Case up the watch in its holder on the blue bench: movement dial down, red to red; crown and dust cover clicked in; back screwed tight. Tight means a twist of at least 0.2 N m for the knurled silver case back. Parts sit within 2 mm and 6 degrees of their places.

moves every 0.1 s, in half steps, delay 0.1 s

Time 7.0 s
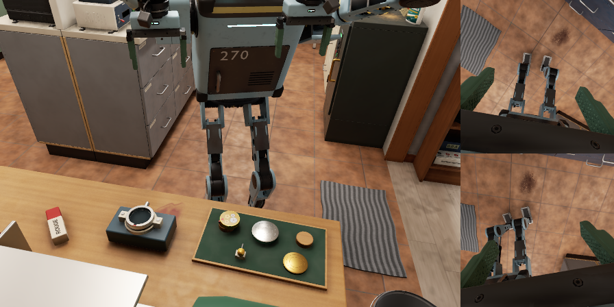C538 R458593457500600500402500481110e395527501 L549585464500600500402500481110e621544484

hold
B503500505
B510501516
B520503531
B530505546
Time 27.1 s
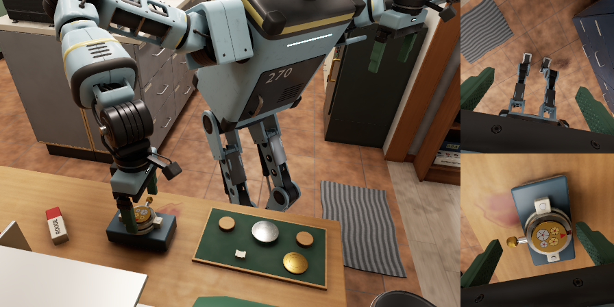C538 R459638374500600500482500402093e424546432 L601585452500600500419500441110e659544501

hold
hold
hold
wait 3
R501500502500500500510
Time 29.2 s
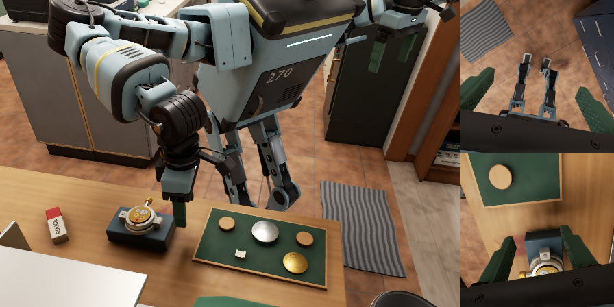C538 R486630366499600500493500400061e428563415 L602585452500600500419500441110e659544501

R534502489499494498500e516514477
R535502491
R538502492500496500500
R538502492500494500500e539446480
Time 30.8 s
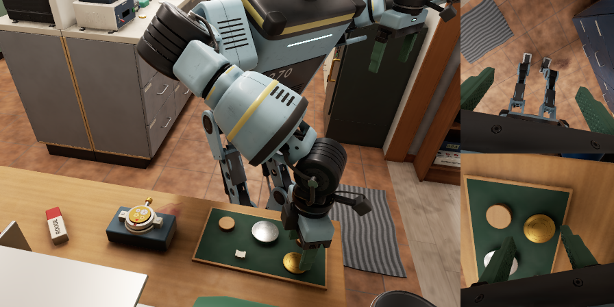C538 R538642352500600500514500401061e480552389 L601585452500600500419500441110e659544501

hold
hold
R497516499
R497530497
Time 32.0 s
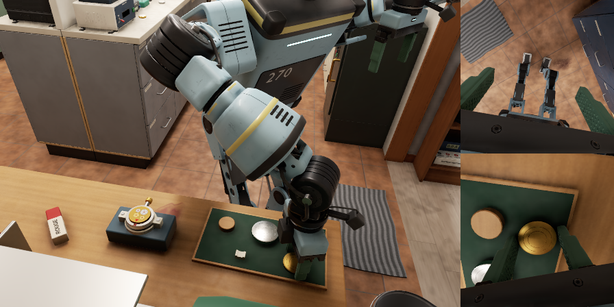C538 R537649352500600500514500401049e481555387 L602585452500600500419500441110e659544501

hold
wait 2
R500474500
R490448502
R456436509
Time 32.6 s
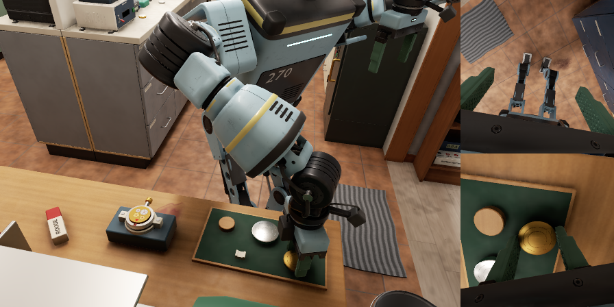C538 R537643352500600500514500401048e478553389 L602585451500600500419500441110e659544501

R416438518
R390454524
R376474528501500502500
R374484527
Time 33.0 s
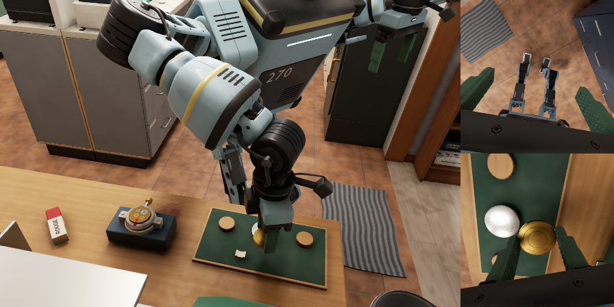C538 R514633357501600499514499401048e454551398 L601585452500600500419500441110e659544501

R377486525
R401490523
R424492517
R434492515
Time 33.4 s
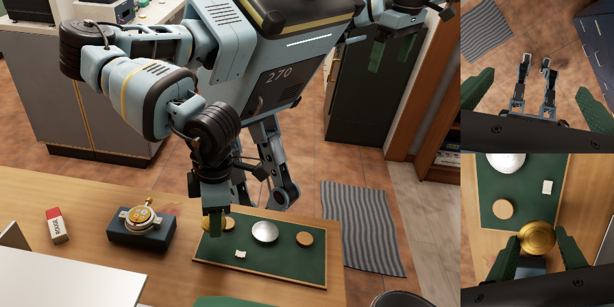C538 R493630362501600500514500401048e432568409 L601585452500600500419500441110e659544501

R438494513e460644533
R428494515e479652536
R412492520e489628543
R407490523e487584548
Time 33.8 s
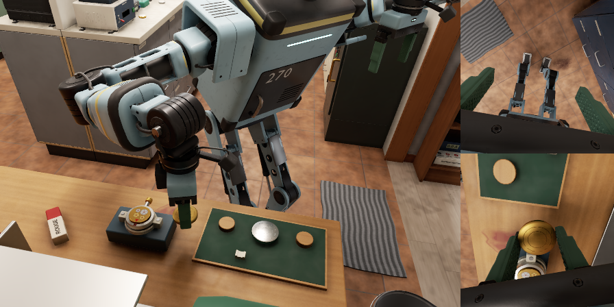C538 R478628366501600500515499401048e426599418 L601585451500600500419500441110e659544501

R406492521e474536554
R412498518e466504555
R436510514e472494544
R464520508e481494531
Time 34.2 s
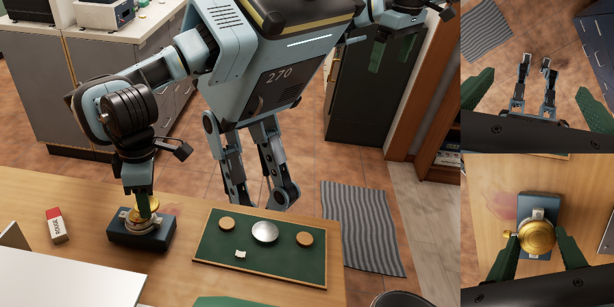C538 R460628370501600500514500401048e421603429 L601585452500600500419500441110e659544501

R484516503e491498515
R496506500e498502505
Re500498500
hold
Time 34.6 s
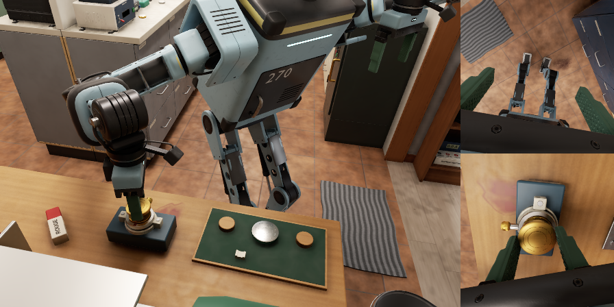C538 R458630370500600500514500401048e420603431 L602585452500600500419500441110e659544501

hold
R500508500
R500516500e494496507
R500518500e493492508
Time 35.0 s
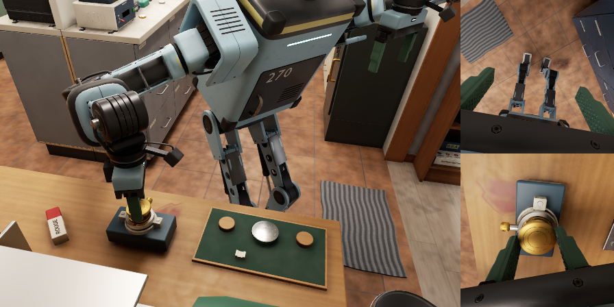C538 R458632370500600500514500401048e419603431 L602585452500600500419500441110e659544501

R500518500e494492507
R500516500e494492507
R500514500e494492507
R500512500e495492504
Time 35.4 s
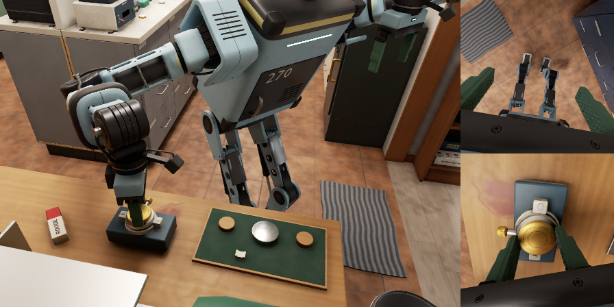C538 R458636370500600500514500401048e418601433 L602585452500600501419500441110e659544501

R500514500e495492504
R500518500
R500520500
hold
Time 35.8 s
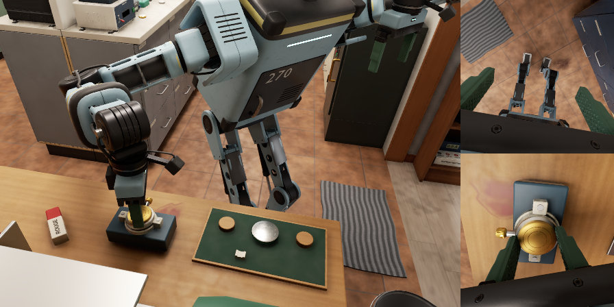C538 R458636370500600500514500401048e418600433 L602585452500600500419500441110e659544501

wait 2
R500508500
R500498500
R500496500
hold
